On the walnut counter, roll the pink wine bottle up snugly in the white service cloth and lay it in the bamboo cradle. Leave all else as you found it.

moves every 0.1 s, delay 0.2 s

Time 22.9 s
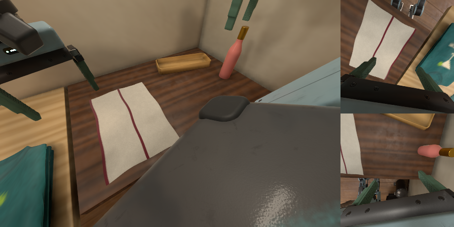C553 R551529358501600500569499573110e607488307 L444547294500600500431500428110e411503225

hold
B502500495
B507501481
B514502463
B520503448
B523503441
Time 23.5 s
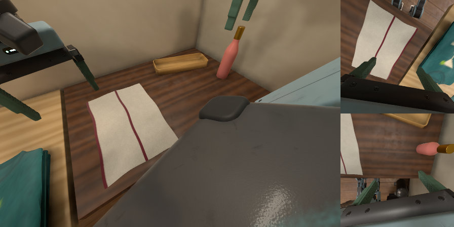C553 R551529358501600500569499573110e607488307 L444547295500600500431500428110e411504226

B523503440
B521503445
B517502455
B511501471
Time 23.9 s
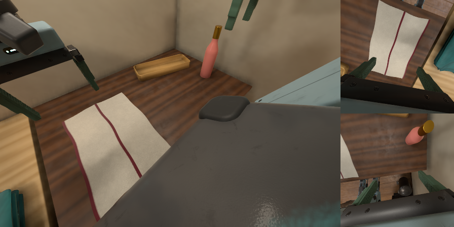C553 R551529358501600500569500573110e607488307 L444547294500600500431500428110e411503225

hold
hold
hold
hold
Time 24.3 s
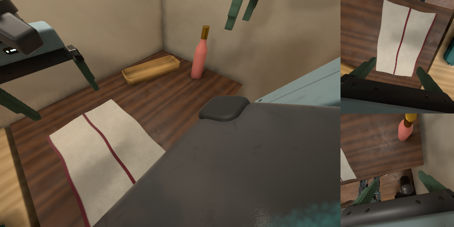C553 R551529358501600500569500573110e607488307 L444547294500600499431500428110e411503225

hold
hold
hold
R500501500 L500500499500501500500
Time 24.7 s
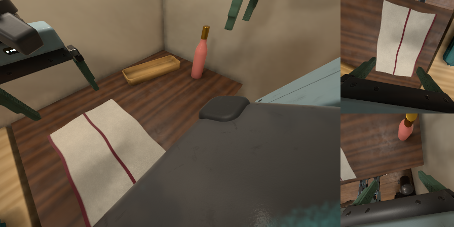C553 R551529358501600500569499573110e607488307 L444547294500600500431500428110e411503225

R500504503502500502500 L498502493500504500500
R500509506505501505500 L495504486500510500497
R499516509509501509500 L492507474500518500500
R499523513513501512500 L489510463500525500488
R498527517516502514500 L486512456500529500500
